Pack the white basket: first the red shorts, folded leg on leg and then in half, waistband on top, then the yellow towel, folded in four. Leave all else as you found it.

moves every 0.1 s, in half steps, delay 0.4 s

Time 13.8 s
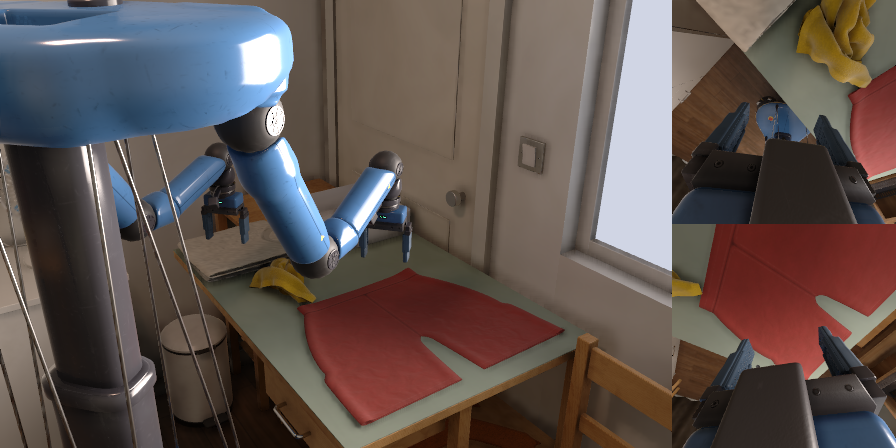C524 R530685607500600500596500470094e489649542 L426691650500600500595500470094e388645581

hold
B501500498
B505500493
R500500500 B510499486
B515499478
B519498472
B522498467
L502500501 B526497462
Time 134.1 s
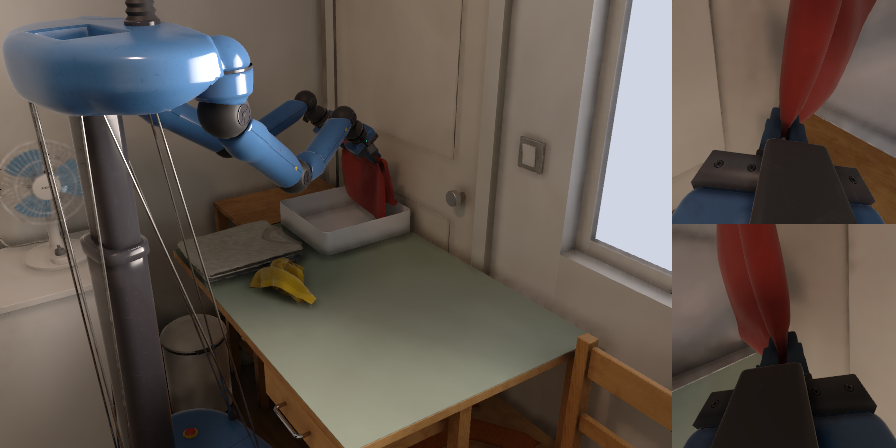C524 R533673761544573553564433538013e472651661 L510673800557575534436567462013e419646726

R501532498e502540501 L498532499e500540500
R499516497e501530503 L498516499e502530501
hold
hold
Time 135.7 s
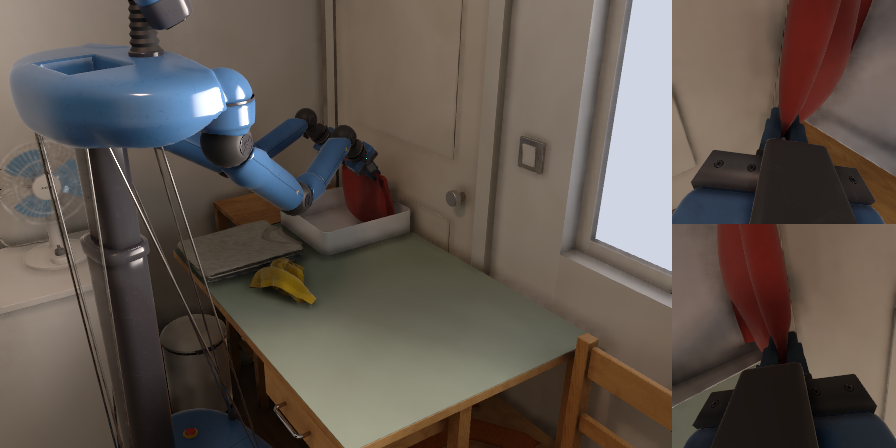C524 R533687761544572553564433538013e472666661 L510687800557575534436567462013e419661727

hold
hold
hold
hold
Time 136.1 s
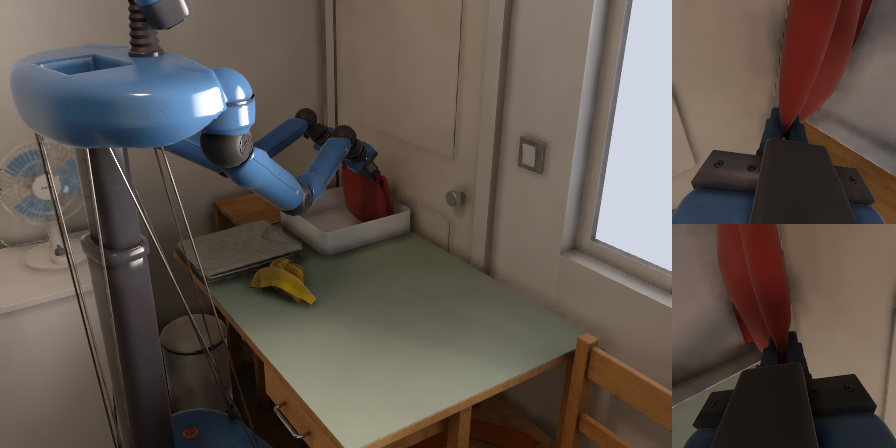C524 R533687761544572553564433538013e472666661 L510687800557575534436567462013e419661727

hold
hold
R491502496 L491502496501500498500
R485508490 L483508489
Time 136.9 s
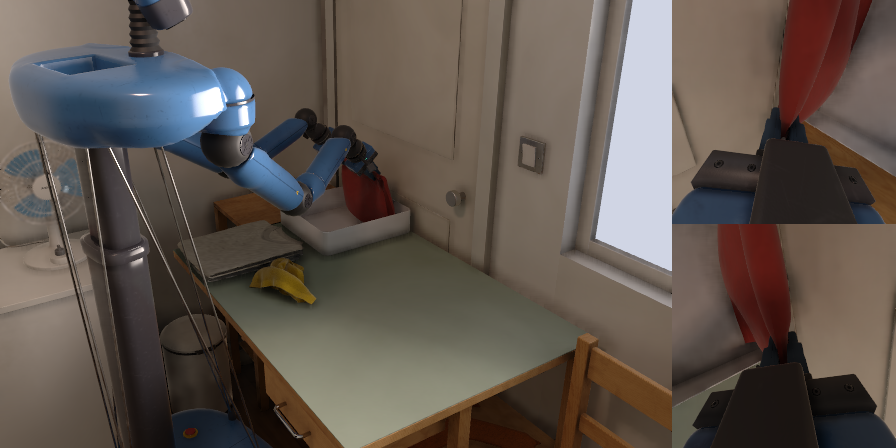C524 R532687761544573553564433538013e471666661 L510687799557574534436567462013e419662726

R476522486499500502500 L474522485500500500500
R474526485498500504500 L474526485498500504500
R472530484496500505500 L472528484497500505500
R471532482495500506500 L472532484496500507500
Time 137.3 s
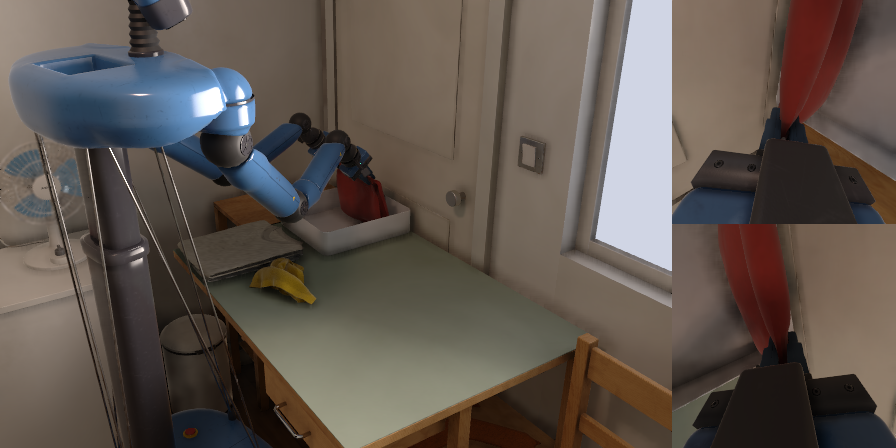C524 R528690758544572553564433538013e468671658 L505690797558574534436567462013e415668724

R471536482495500511500 L471536482493500510500
R473538482494500513500 L471538482492500512500
R473536482492500512500 L473538482492500512500
R473536482492500512500 L473536482492500512500
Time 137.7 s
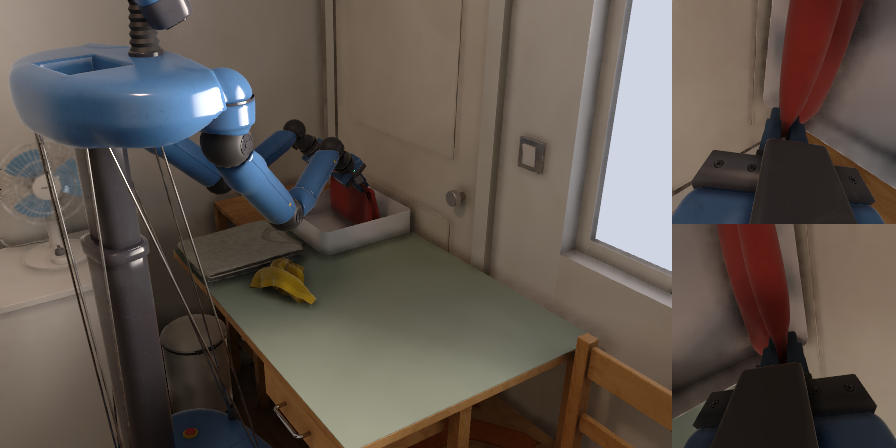C524 R522696755543574551566435539013e465675655 L499696794556576533435565461013e411673720

R473534482491498514500 L472534484493500514500
R475532483491498514500 L474532485493500514500
R477530484491500514500 L477530484491500514500
R476528486491500514500 L477530484491500514500
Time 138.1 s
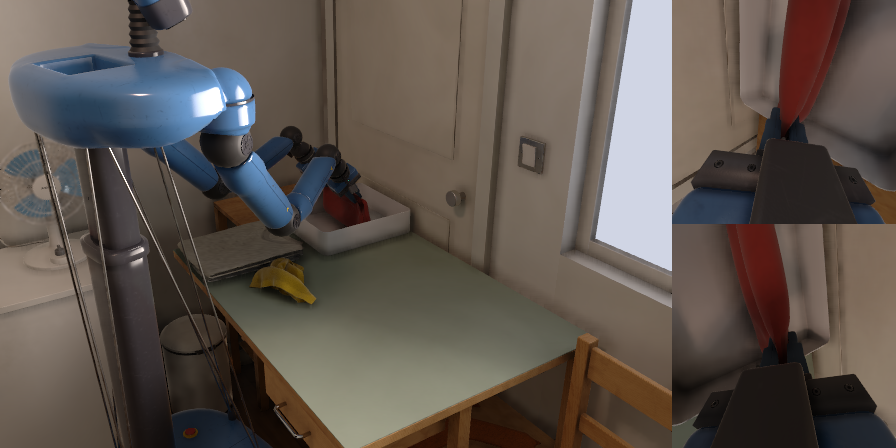C524 R516705751536580548571443542013e463677652 L493705790550582529430558458013e408676718

R476528486490500515500 L476528486490500515500
R478526485492500516500 L476526486490500515500
R480524486492500516500 L479524488490500515500
R479524488490500515500 L481524489490500515490
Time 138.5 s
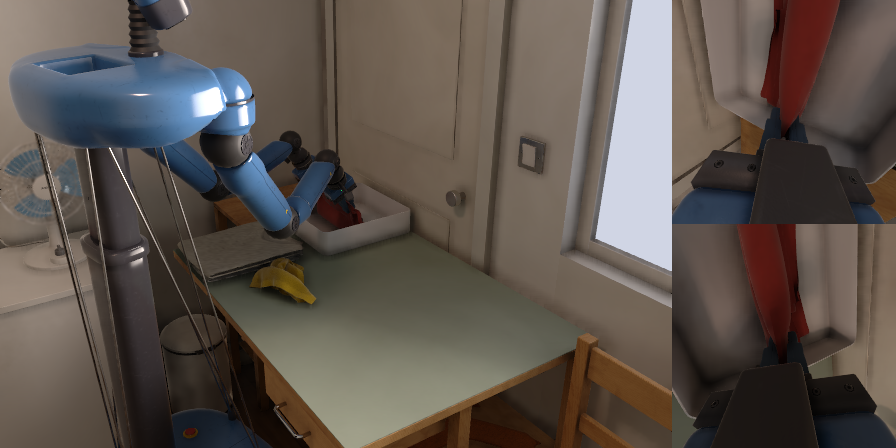C524 R510712748528586543576453545013e463678651 L487712786541588524424548455013e407677718

R483522489491500514500 L483522489493500514500
R485522490491500514500 L485522490493500514500
R486520491492500512500 L486520491491500514500
R488520492494500513500 L488518492492500512500
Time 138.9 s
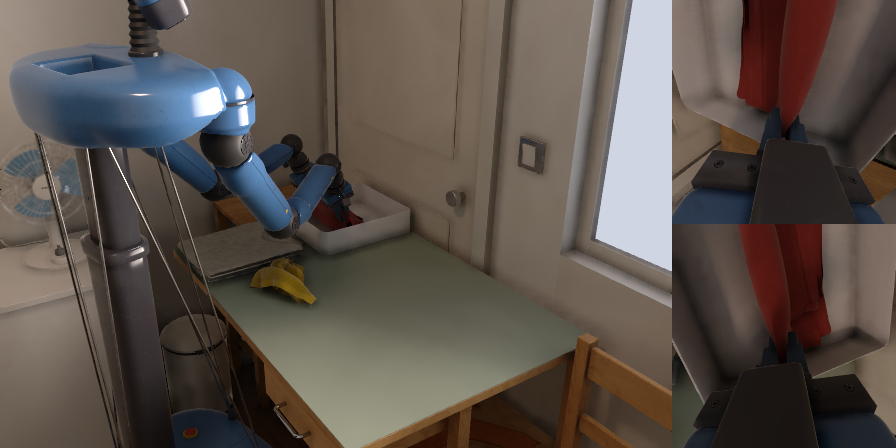C524 R505718745517591537581465548013e463678651 L482718784531594518420535452013e408676718

R490520493495500511500 L490520493495500511500
R492518494493500510500 L491518496495500511500
R492516494493500510500 L491516496493500510500
R493514496496500509500 L493514496494500508500
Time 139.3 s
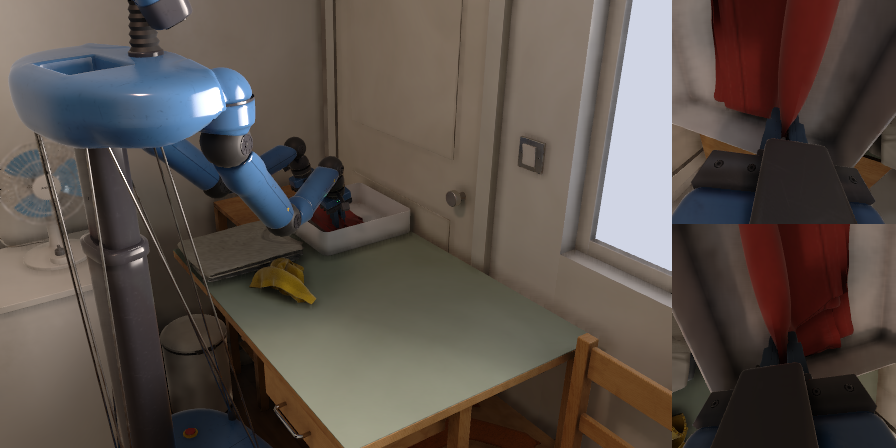C524 R502723743508595531584477550013e464677652 L479723781521597512416524451012e409675719

R495512497496500507500 L495514497496500509500
R495510496496500507500 L495512497496500507500
R497506496
hold
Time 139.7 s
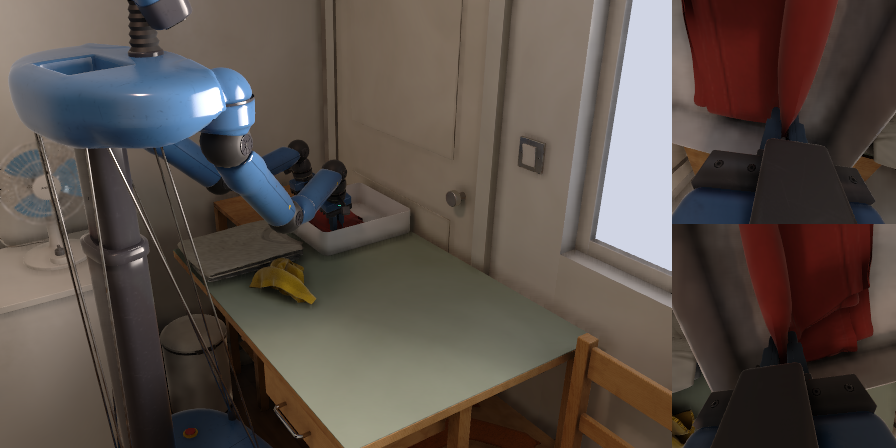C524 R500727741501596526585486551013e466675654 L477727780513599507415515450012e411672721

hold
R502500501498500499540 L500502500499500502540
R502502501498500499540 L500502500499500502540
R500500500500500500540 L502502501500500500540
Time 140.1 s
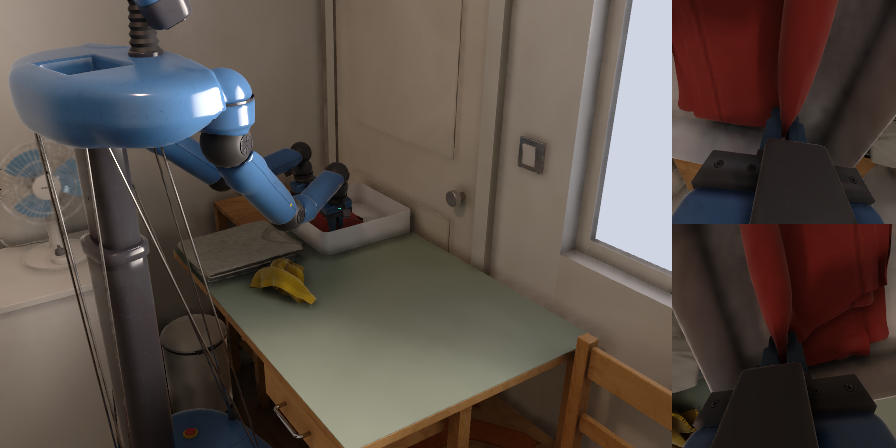C524 R499730741496597524586491551013e467674655 L476730780508600505414510450012e413671722

R500500500499500502534 L499502502500500500540
L500500500502500501536
L500498500
L500498500500500500500
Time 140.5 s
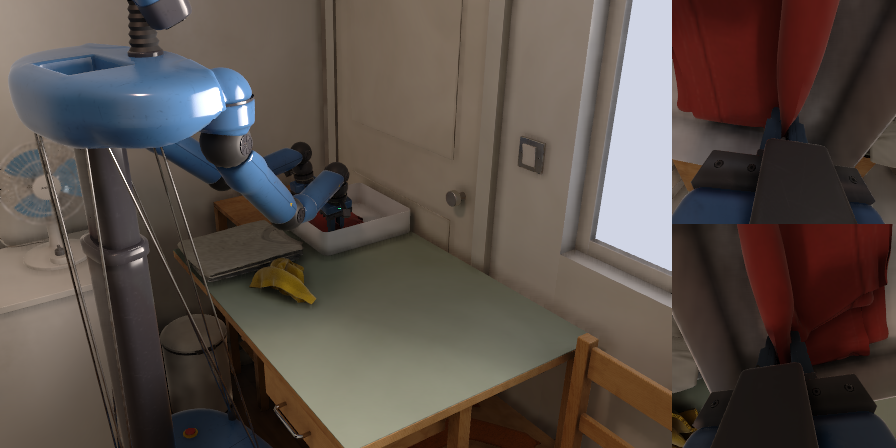C524 R499730741496597524586491551028e467674655 L476730780508600504414509450012e413670722

hold
R500498500501500498503 L500498500500500500506
R498496499 L498496499
R496492498 L497492496501500498500
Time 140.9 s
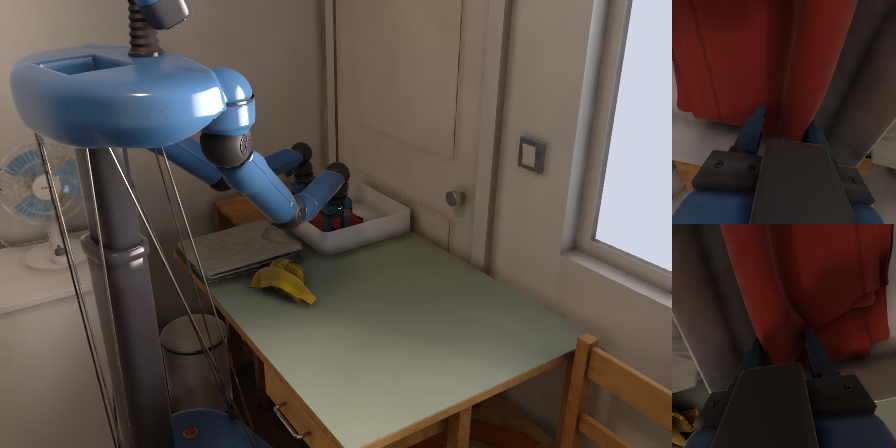C524 R499730741496597523586492551055e467674655 L476730780508600505414509450052e413670722

R496486498503500499500 L497486496
R495480497503500499503 L496480498501500498503
R495476496501500498500 L496474498
R497472496 L495472497501500498500
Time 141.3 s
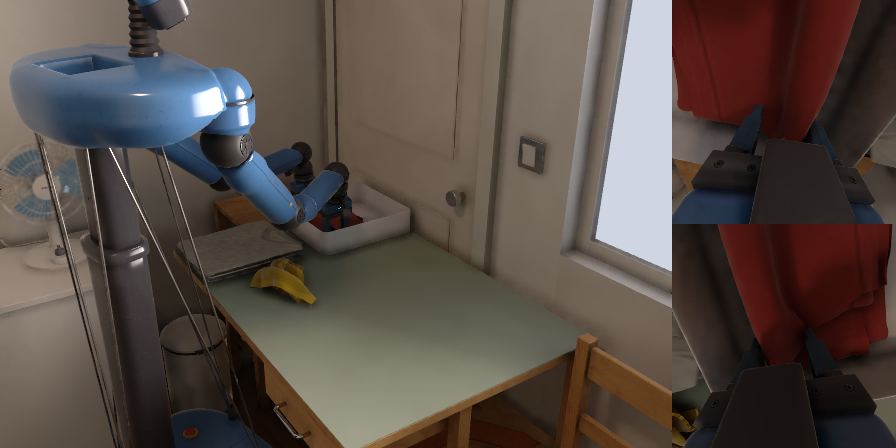C524 R499729741496597524586491551058e467674655 L476729780508600505414509450058e413670722

R495468497501500498500 L495468497502500496500
R494464499502500496500 L495464497
R495462497 L497462496501500498500
R496462498501500498500 L499462497
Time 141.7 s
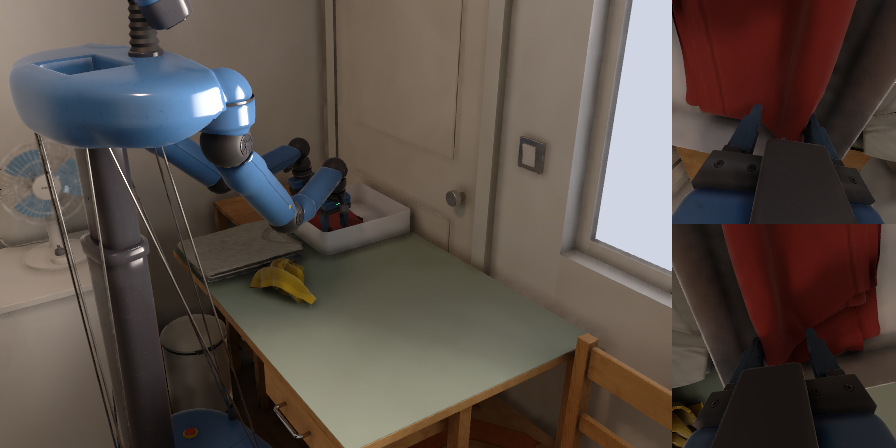C524 R498725740498597525586489551061e466675654 L475725779509599505414511450061e412672721

R498466499501500498500 L499468497501500498500
R498472499501500498500 L498472499
R500484500 L498484499
hold
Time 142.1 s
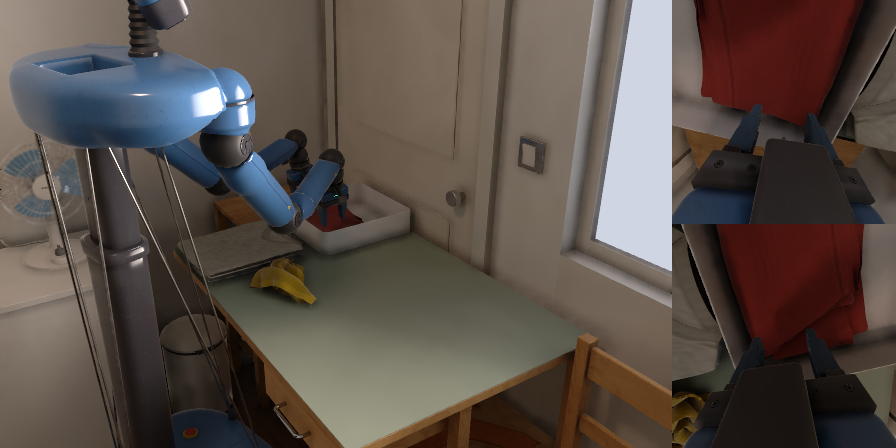C524 R497717740499597526585487550061e465676653 L474717779511599507415513450061e411673720

hold
hold
hold
R499494497 L498496499
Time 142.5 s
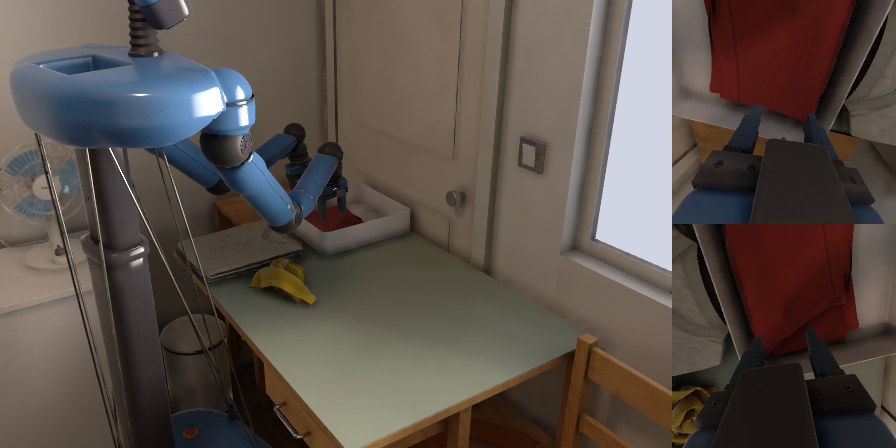C524 R497712740500597526585486550061e465676654 L474712778512599507415514450061e411673721

R498486499e500488500 L498486499e498488499
R500474500e500472500 L500474500e498474499
R500460500e500462500 L500460500e498464499
R499450497e502460501 L498450499e500460500
R498450499e502458501 L500450500e500460500
R500458500e500460500 L500458500e500462500
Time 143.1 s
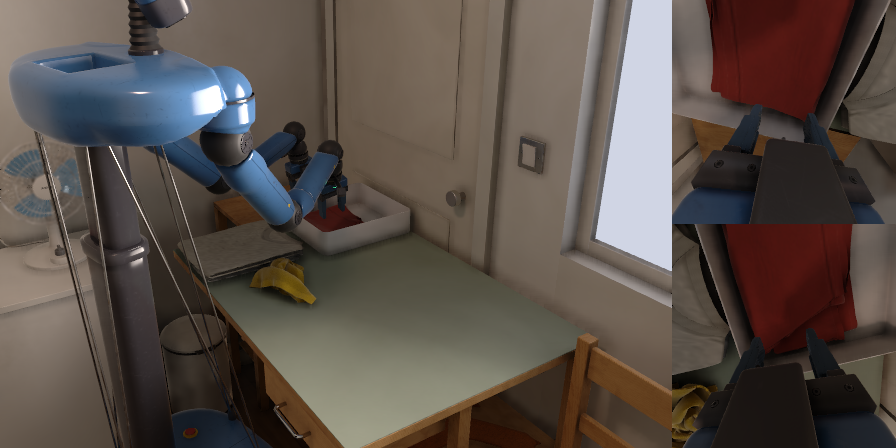C524 R497710740500597526585486550061e465675654 L474710778512599507415514450061e411672720

R500466500e500462500 L501466498500500500500e499464497
R500466500e501462498 L500464500e499464497
R500462500e500462500 L498462499e498462499
R499460497e500462500 L498460499e498462499
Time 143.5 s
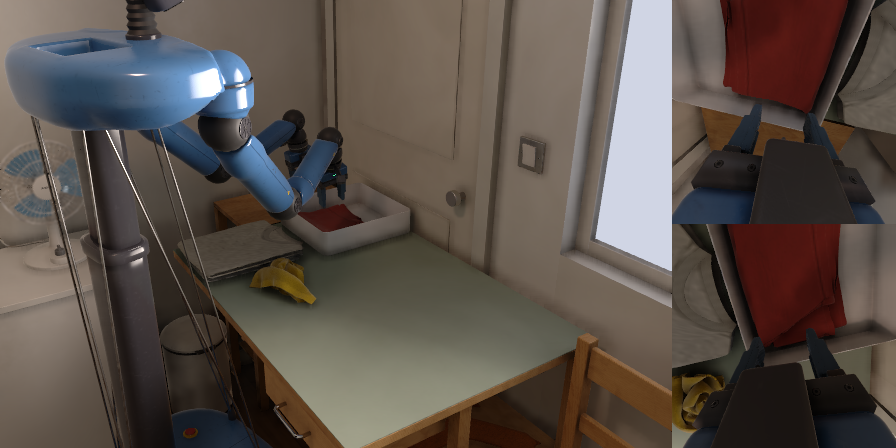C524 R497700740500596526585486550061e465666654 L474700778512599507415514450061e411663721

R499462497e501462498 L498462499e498462499
R500462500e500460500 L500460500e500460500
R500460500e500460500 L500460500e500460500
R500460500e500460500 L500460500e500460500
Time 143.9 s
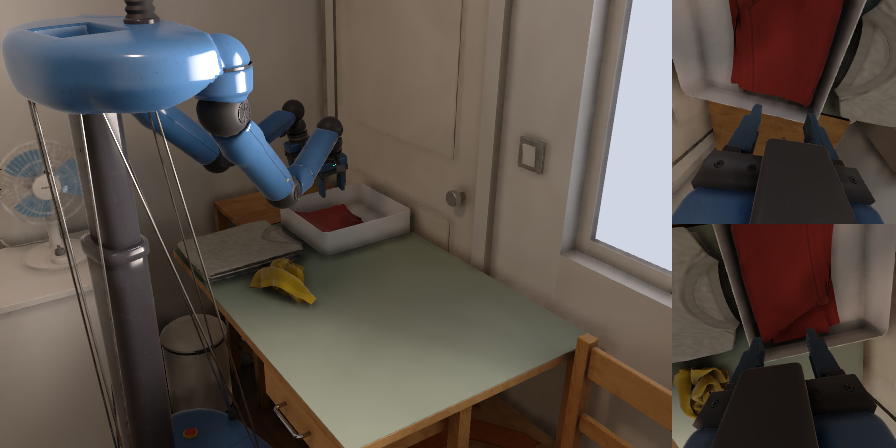C524 R497692740500596526585486550061e465658654 L474692778512599507415514450061e411655721

R500464500e499460497 L501464498e499462497
R500474500e499464497 L501474498e497464496
R498488499
hold
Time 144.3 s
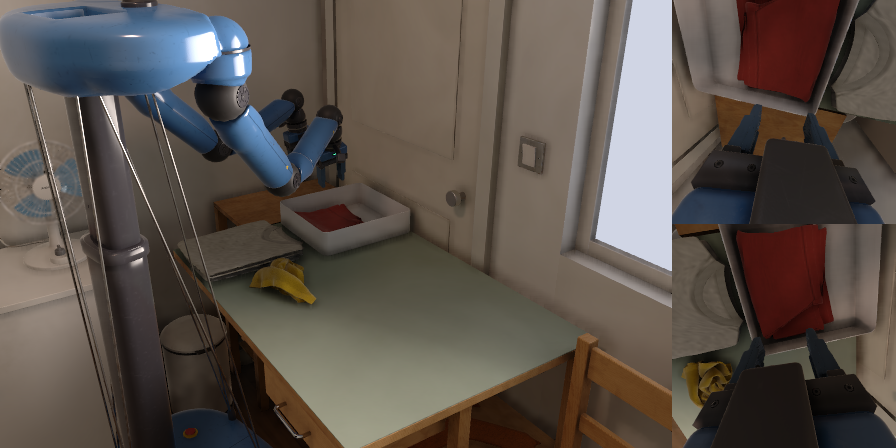C524 R497683740500596526585486550061e465649654 L474683778512599507415514450061e411646721

R500498500
hold
hold
hold
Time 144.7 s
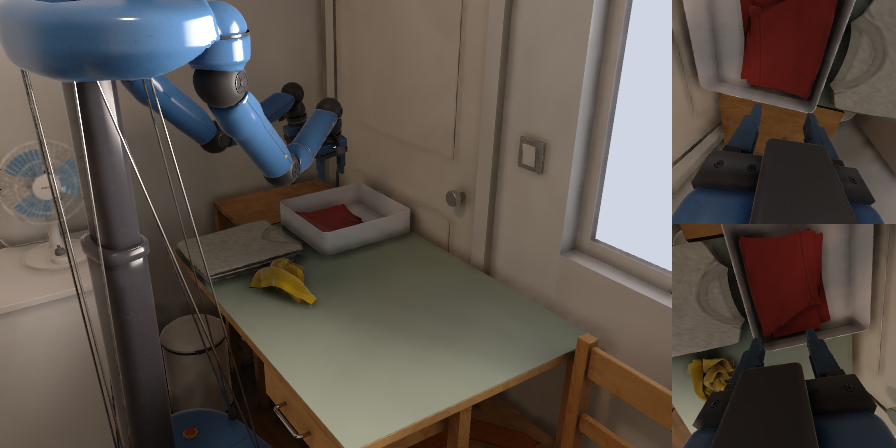C524 R497679740500597526585486550061e465642654 L474679778512599507415514450061e411639720

L498496499 B495498497
B484493489
B471488480
B459484473
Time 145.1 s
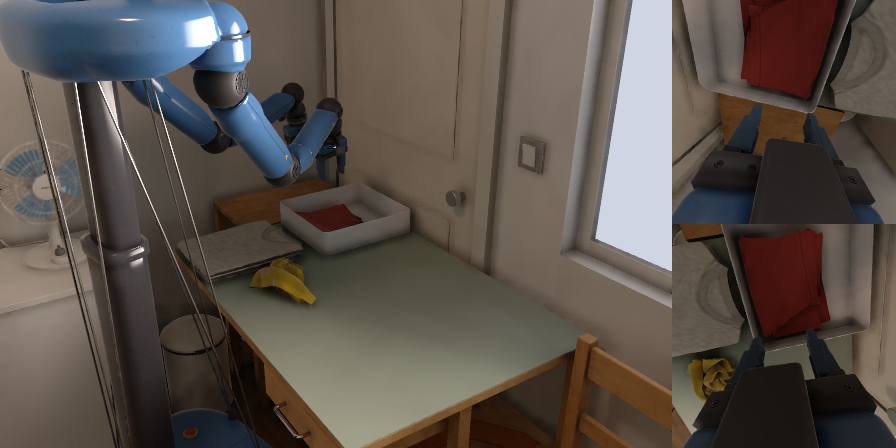C524 R497679740500597526585486550061e465642654 L474679778512599507415514450061e411640720

B450480467
B445478464
B444478463
B447479464
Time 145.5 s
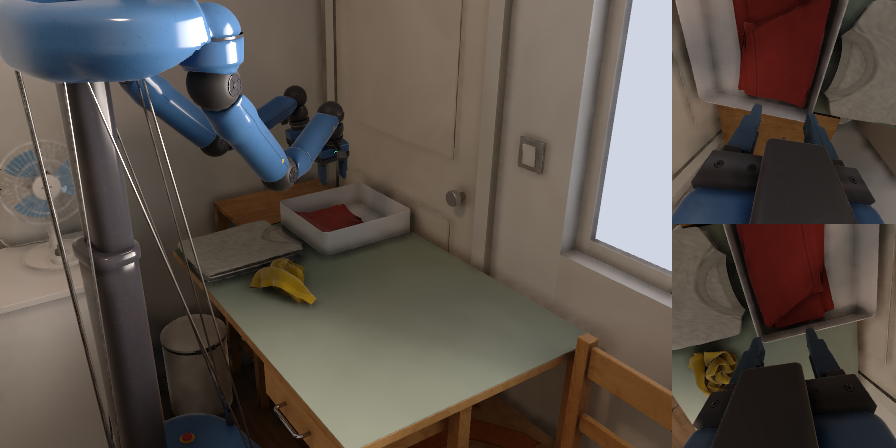C524 R498680728501597525587487547061e463642645 L477680768512599506413513453061e411640713

B453482467
B462485473
B473489481
B485494489
